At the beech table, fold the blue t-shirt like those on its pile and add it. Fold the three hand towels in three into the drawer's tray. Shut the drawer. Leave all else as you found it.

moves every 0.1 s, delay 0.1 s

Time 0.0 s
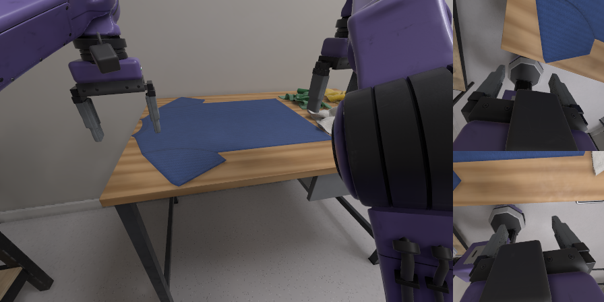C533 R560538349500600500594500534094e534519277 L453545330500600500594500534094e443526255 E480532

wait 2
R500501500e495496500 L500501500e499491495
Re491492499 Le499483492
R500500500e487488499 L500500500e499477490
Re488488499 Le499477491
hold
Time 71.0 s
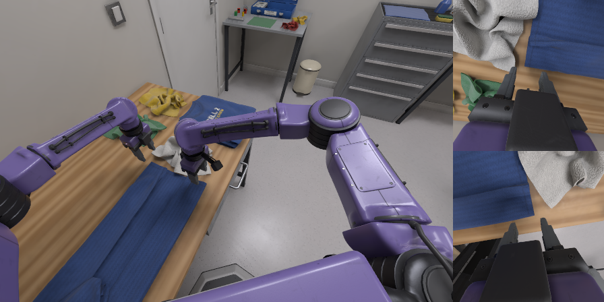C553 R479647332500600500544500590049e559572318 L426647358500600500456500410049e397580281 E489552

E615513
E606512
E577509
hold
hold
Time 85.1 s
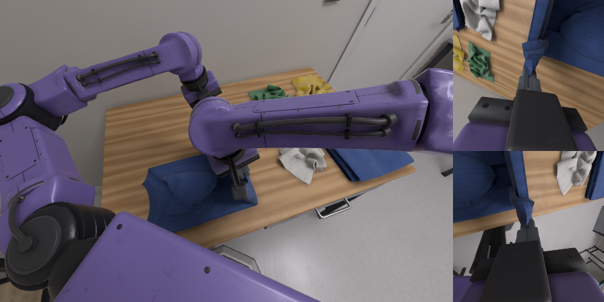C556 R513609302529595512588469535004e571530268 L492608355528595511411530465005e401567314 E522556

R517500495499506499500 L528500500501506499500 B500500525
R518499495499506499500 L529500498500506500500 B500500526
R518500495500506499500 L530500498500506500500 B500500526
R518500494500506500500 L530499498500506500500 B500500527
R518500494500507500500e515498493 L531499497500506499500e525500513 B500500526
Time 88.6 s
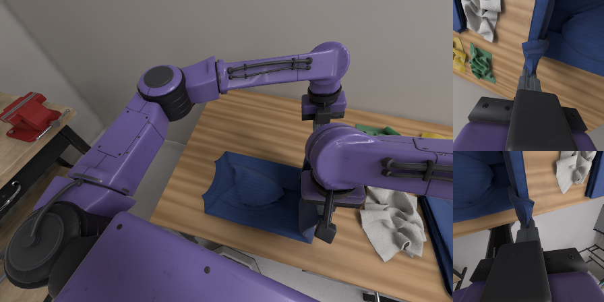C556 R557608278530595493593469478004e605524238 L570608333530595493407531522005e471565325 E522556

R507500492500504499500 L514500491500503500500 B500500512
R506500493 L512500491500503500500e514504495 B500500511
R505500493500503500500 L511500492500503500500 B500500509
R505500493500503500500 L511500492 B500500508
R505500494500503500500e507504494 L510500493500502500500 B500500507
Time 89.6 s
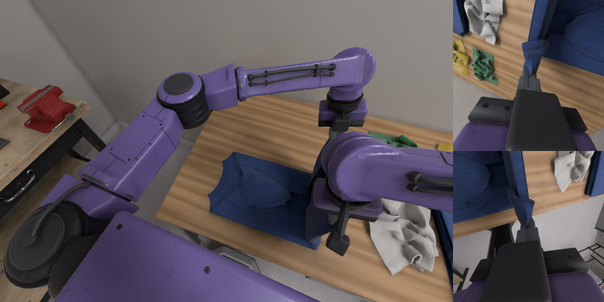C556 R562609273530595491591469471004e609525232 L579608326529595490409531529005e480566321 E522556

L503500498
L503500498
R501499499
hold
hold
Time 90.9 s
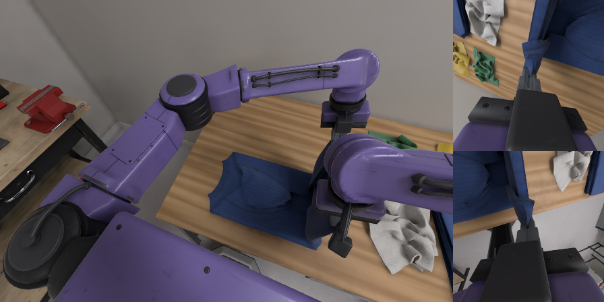C556 R563609272529595490590469470004e609525231 L581609325529595490410531530005e482566320 E522556

E411507
E406507
E425506
hold
hold
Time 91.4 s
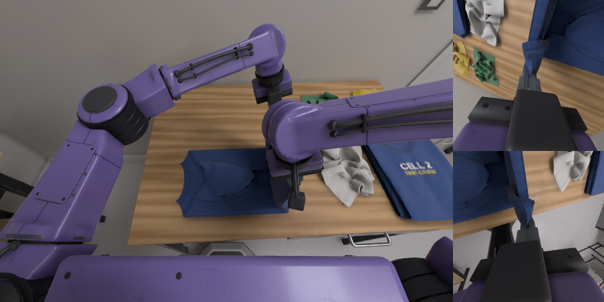C558 R541608293531595503595469508004e600525274 L536608349531595502405531492005e448565306 E499558

hold
hold
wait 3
Re504507505
Re509520514
Re514533522
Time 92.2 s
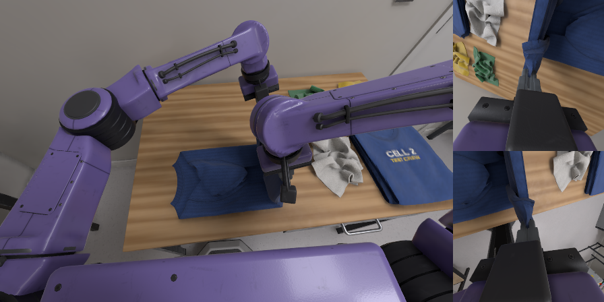C558 R538608295531595504594469512004e598525279 L531608351531595504406531488005e445565303 E496558

Re515540526
Re513543526
Re511544524
Re508543522
Re506542519
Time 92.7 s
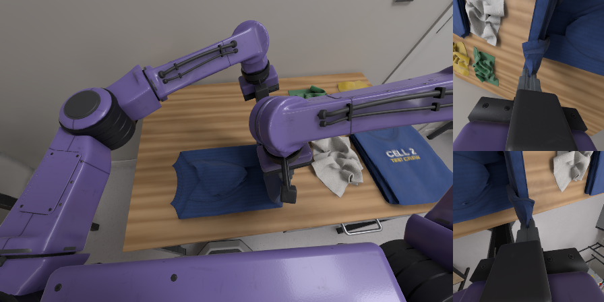C558 R538608295530595504594469512004e604540288 L531608351531595504406531488005e444565303 E496558

Re504540517
Re501540516
Re500539514
R497501500 L498501500
R494503499500500499500 L495503499500500499500
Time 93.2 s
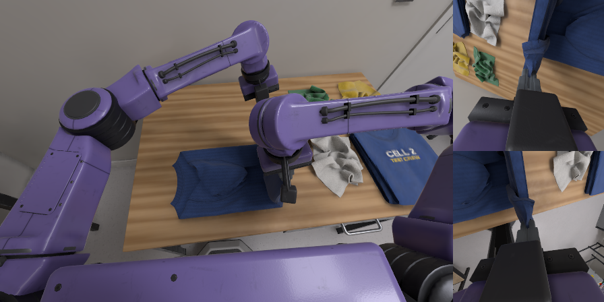C558 R538608295530595504594469512004e605556295 L531608351531595504406531488005e444565303 E496558

R490505499500500498500 L490504499
R486507499 L486506499500500498500
R482509499500501498500 L482509499501500498500
R479511499500501498500 L480512499501501497500
R476514498501501497500e468503518 L477515498501501497500
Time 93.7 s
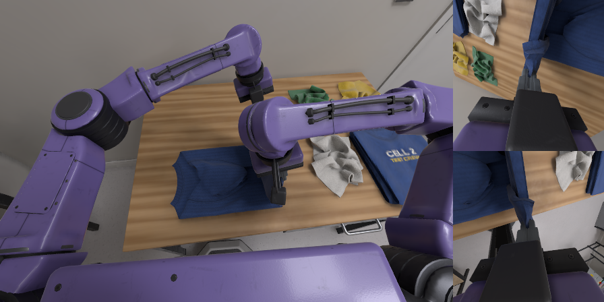C558 R534610295532595504594468512004e600559299 L528609351532595504406532488005e440566304 E496558

R472517498501500497500e462505519 L473517498500501496500
R469519497501500496500e459509520 L469519497500500496500
R467522496500500496500 L467521497500500496500
R465524495500500496500 L465524496500500496500
R464527495501500496500 L464527496500500496500
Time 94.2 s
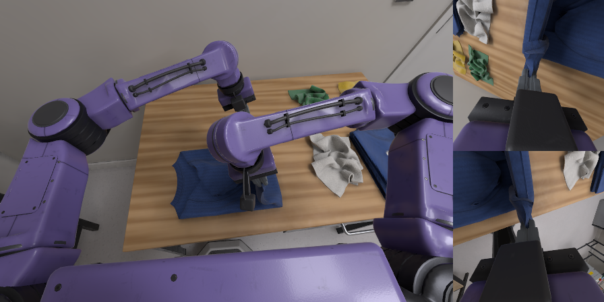C558 R525616294536593504592463511004e585561307 L518615350536593505408536489004e426571303 E496558

R462529495501500496500e450516512 L463529495501500495500e460525487
R461531495501500496500e449520509 L462531495501500495500e460527484
R461532495501500496500e450523506 L461532495501500495500e462527482
R462533495501500496500e451523502 L461533495500500495500e464523480
R463532495501500496500e454523499 L463532495500500496500e468520480
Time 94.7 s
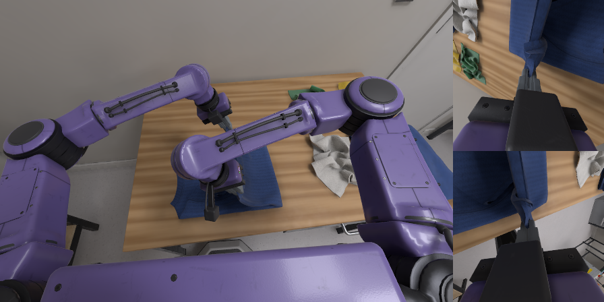C558 R509628292543590505589457511004e565567311 L502628348542590505410543489004e410580297 E496558

R464532495 L464531495500500496500e470519479
R465531495500500498500 L465530496e473517479
R466530496500500498500 L466530496501500497500
R467529496501500498500 L467530496501500497500
R468529496501500498500 L468530496501500497500
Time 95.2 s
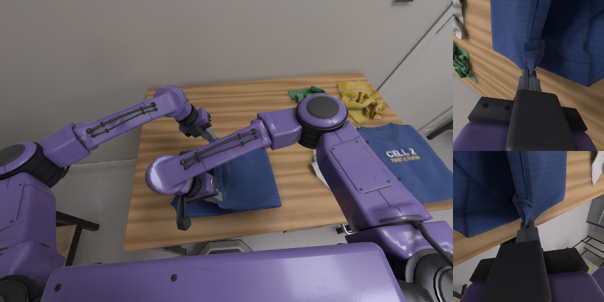C558 R494641291548588505587452510004e547577310 L488641347547588506413547489004e398588289 E496558

R469528496501500498500e465524486 L469528495500500497500
R470527496500500498500 L470526496500500497500
R472524496500500498500 L472524496
R475522497 L475521497500500498500
R479519497501499499500 L478519497e490509486
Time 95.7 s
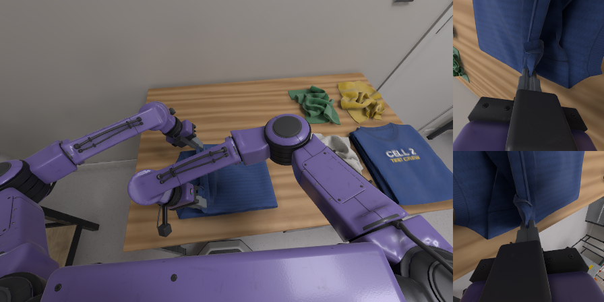C558 R482652289551586505585449510004e533585305 L475652345551586506415551490004e390593282 E496558

R482516498501499499500 L481516498500500498500
R485513499 L484513498
R488510499500500499500 L488510499
R491507499 L491507499
hold
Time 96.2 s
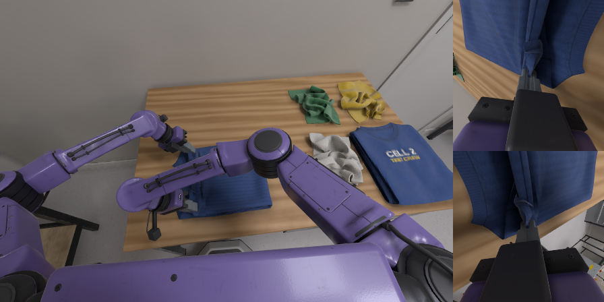C558 R474658288553585506584447510004e525590300 L467658344552585506416553490004e387595277 E496558

hold
hold
hold
hold
R500500500500500500510 L500500500500500500510
R499500500500500502513 L499500500500500501513
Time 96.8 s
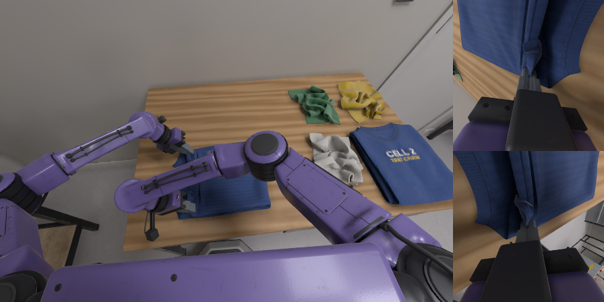C558 R473659288553585506584447510004e524590299 L466659344552585506416553490004e386596276 E496558

R497500500 L498500500500500502500
R496500499500500503509 L496500499500500503509
R495500499500500503500 L495499499500500503500
R494500499499500504500 L494499499500500504500
R492500499499500505500 L492500499499500505500
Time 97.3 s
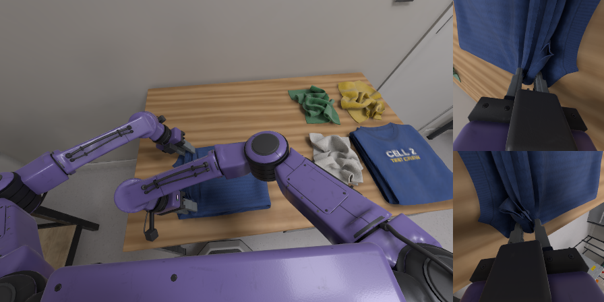C558 R472660288550586506586449510026e524591299 L465660344550586506414550490026e386595277 E496558

R490501499499500507505 L490501499499500507505
R488501499499500509500 L487502499499500509500
R486502498499500509500 L485502498499500509500
R484502498499500509500 L484502498499500510500
R483502498499500509500e504511498 L483502497499500509500
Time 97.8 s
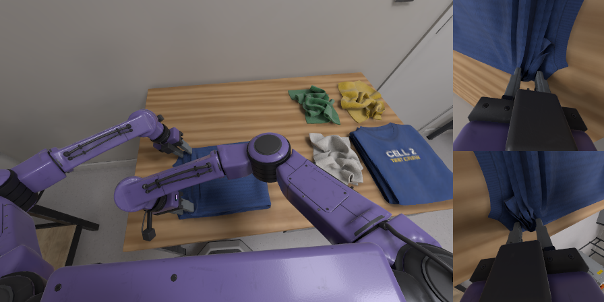C558 R468660288542591505590458511031e526593299 L461660344542591505410542489031e386593277 E496558

R483502497499500510500e504513498 L483502497499500510500
R483502498499500511503e506515498 L483501498499500510503
R484501498499500511500 L484500498498500511500
R484500498499500511500 L484500498498500511500
R484500498499500510500 L484500498498500511500e501497502
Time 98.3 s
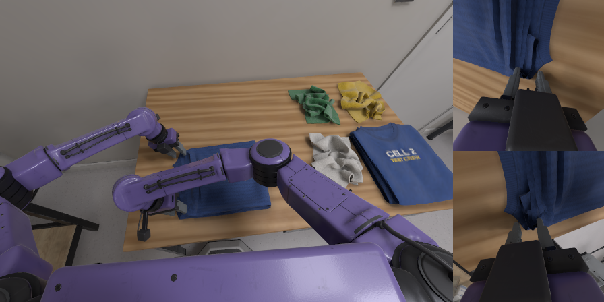C558 R461661287529596504595471511034e527598298 L454661343529596504405530489034e385590278 E496558

R484500498499500510500 L484501498499500510500
R488500499499500507500 L489500499
L494500499500500504500
hold
hold
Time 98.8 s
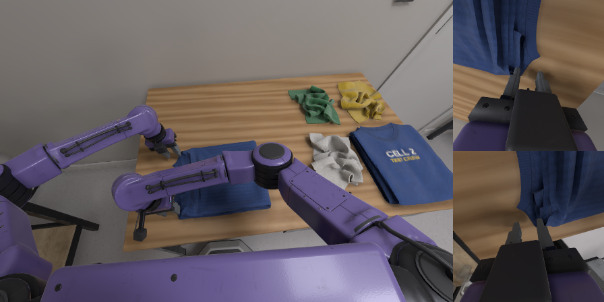C558 R455661286518598502598482511034e528600298 L449661342518598503402518488034e386589278 E496558

hold
R501496500500499501500 L499496500499500501500
R502492500500499503503 L499492500499499502503
R503486501499498504500e511500506 L498486500499498504500
R505483502499497505500 L499482500499497505500
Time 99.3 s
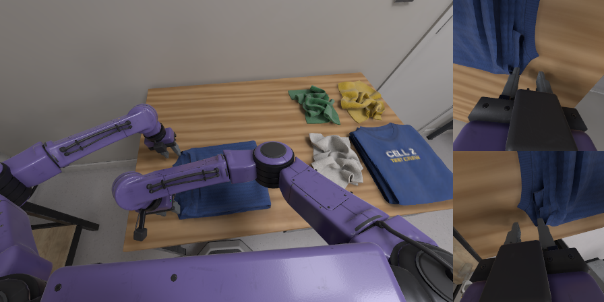C558 R456659286516599502598484512037e529600299 L448659342516599502402516488037e386588279 E496558

R508479504499496506500 L499478501499496507500
R510478505499495507504 L499477502498495508504
R513479507498494507500 L500479502498494507500
R515482508498492506500 L501483502498492506500
R518485510499490504500e525500509 L503485502499490504500
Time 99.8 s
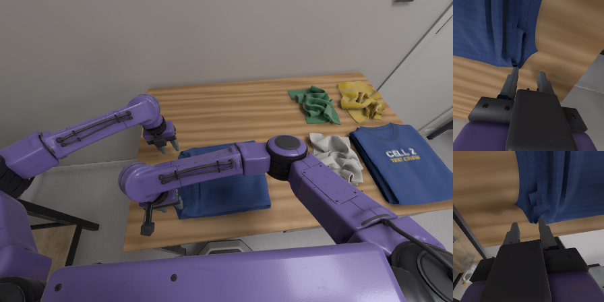C558 R459651288507600501598493519041e536599303 L448651342507600501402507481041e387583281 E496558

R521487511499488502503e526503507 L505487502499488503503
R525489512499487501500 L508488502499487502500
R529489513499487501500 L511489502499487502500
R533490515500487501500 L514490504500487502500
R536491517500487501504e539501505 L517491504500487502504e511496512
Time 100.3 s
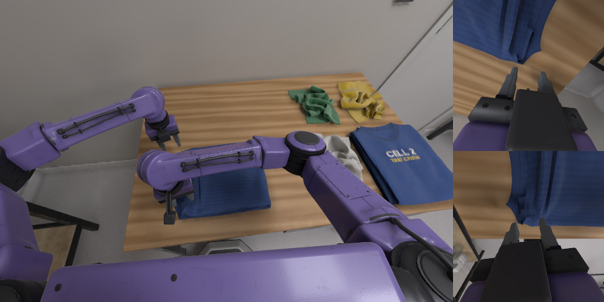C558 R468646293503600501594497535044e548599306 L451646343503600501406503465044e390580284 E496558

R539493518500487501500e542504503 L520492504500487501500e514497512
R541494518499487501500e544506500 L521493504499487501500e515497513
R540496518499488501500e543505498 L521495504499488501500e516496513
R538497516499490501500e540504496 L519497504499490501500e515497512
R532499514499492500500e533502496 L517498503500492501500
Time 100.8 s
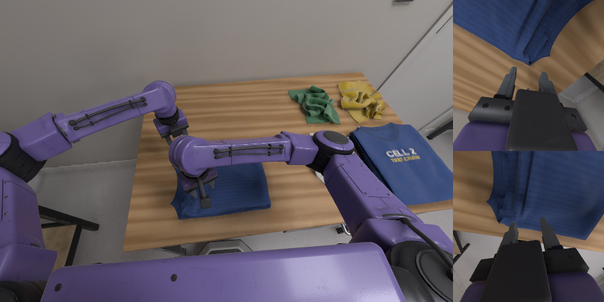C558 R484643300500600500586499551048e565600307 L458643345501600500414501449048e395578289 E496558

R525499511500494500500e526502496 L513499503500494501500
R516500507e516502497
L504500501500498500500
hold
hold
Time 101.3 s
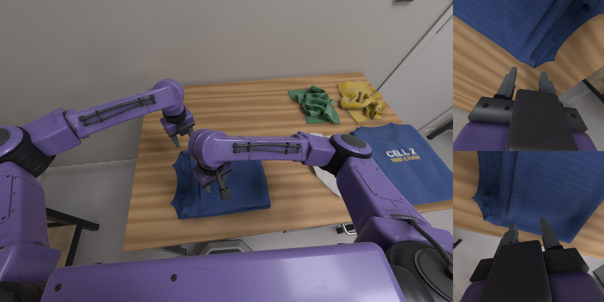C558 R492643303500600500582500557048e575601305 L462643346500600500418500443048e399577292 E496558

hold
B500500497
B500500486
B500500471
L502499500 B500500454
R502500500 B500500442
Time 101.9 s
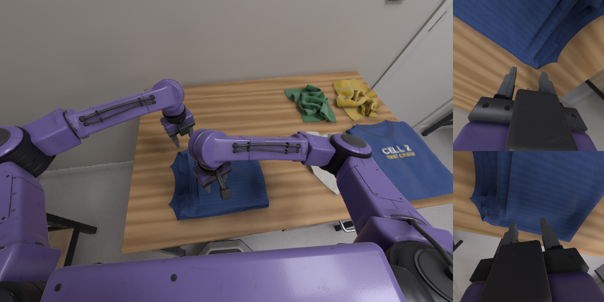C558 R492643303500600500582499557048e575601306 L463643346500600500418500443048e400577292 E496558

L503499500 B500500431
R502499500 L502500500 B500500425
B500500422
B500500424
B500500429
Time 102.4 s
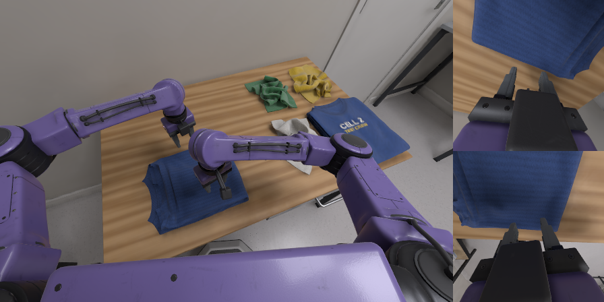C558 R492643303500600500583500556048e575601305 L463643346500600500418500443048e399577292 E496558

B500500437
B500500448
B500500462
B500500478
R498500500 L498500500
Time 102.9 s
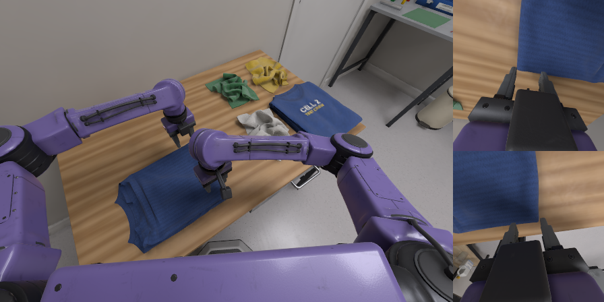C558 R492643303500600500583500557048e575601305 L463643346500600500418500443048e399577292 E496558

L497500499
hold
hold
hold
hold
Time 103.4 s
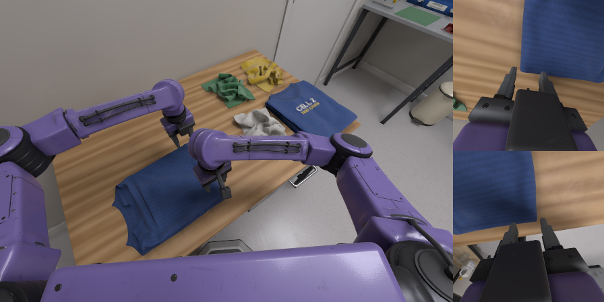C558 R492643303500600500583500556048e575601306 L463643346500600500418500443048e399577292 E496558

E507501
E526503
E548506
E559508
E549507
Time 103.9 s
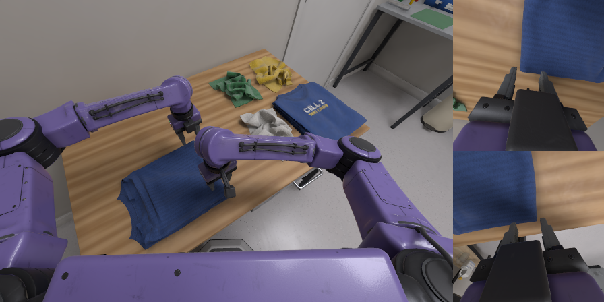C559 R498643304500600500587500550048e580601300 L471643349500600500414500450048e404577299 E500559

hold
hold
hold
hold
hold
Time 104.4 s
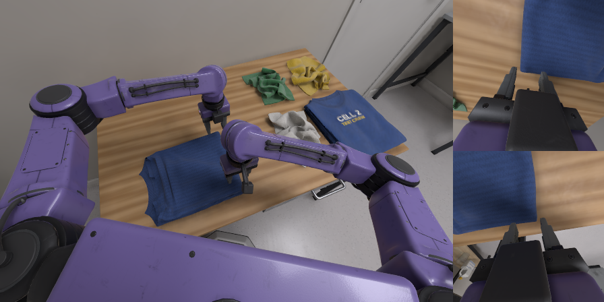C560 R510642304500600500594500535048e591600286 L492642352500600500406500465048e417576315 E510560

hold
R500504500499500501500 L500504500500500501500
R501509500499500503503 L501509501499500503503
R502516500498500505500 L502516501498500505500
R503521501498500507500e510524482 L503521502497499507500
R504525501497499509500e511528478 L504525502497499509500
R504527501496499510500e511530475 L503526502497499510500
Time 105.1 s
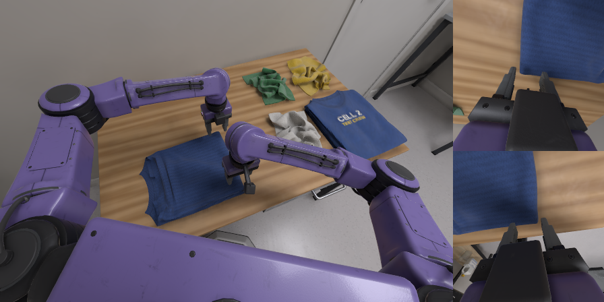C560 R511646304496600498594504535051e593604283 L492646353496600498406496465051e421577316 E510560

R503527501496499511500e511528474 L503526501496500511500
R502525500496499510500e509525476 L502524501496500510500
R501523500498500508500 L501522501497500508500
R501520500 L500520500
R500518500500500502500 L500519499
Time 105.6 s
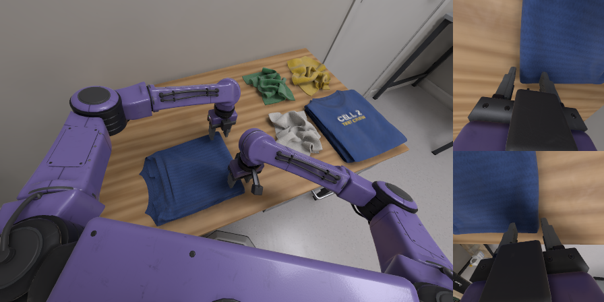C560 R511656304482598493592519535051e596615273 L493656353482598493408481465051e432581318 E510560

R500517500 L500517500
R499516499 L500516500
R500514500e498508493 L500514500
R500511500 L500512499
R500509500 L500509500e501508499
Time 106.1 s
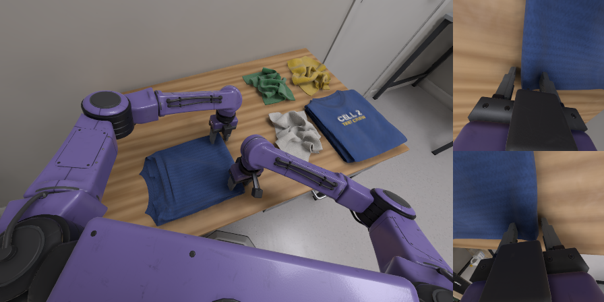C560 R512663304481598493591521535051e597618270 L493663353480598492409479465051e434584318 E510560

R500506500 L500506500
R500505500 L500504500
L500505500
hold
hold
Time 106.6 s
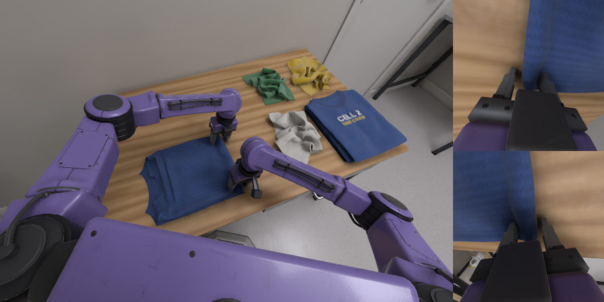C560 R512665305481598493591520535051e596620270 L494665354481598493409480465051e435586319 E510560

R498503500499500502495 L499504500499500502495
R497503499498500503490 L497504499499500503490
R495503498498500504500 L496504499498500504500
R495503499498500504493 L495504499498500504494
R494503498498500504500 L494504498498500504500
